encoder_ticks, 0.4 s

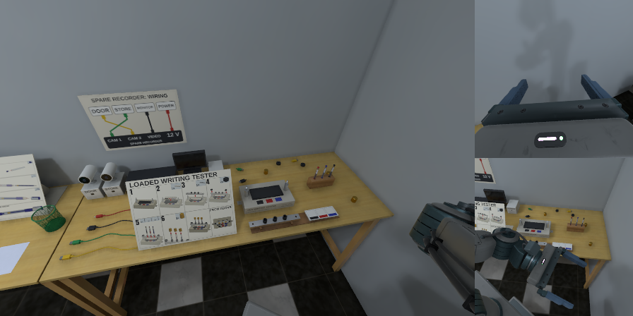R joints 17 -24 4 145 -89 55 -59, 311 -249 1246, 26 -92 -29, -96 -25 -8, 110. Torso joints 548. Base. Camera 0 183 1570, 72 29 -63, 38 -93 0
2246,1777,2089,3700,1037,2676,1381,110,548,0,0,2048

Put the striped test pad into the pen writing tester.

2247,1776,2087,3700,1036,2674,1380,110,548,97,-5,1977
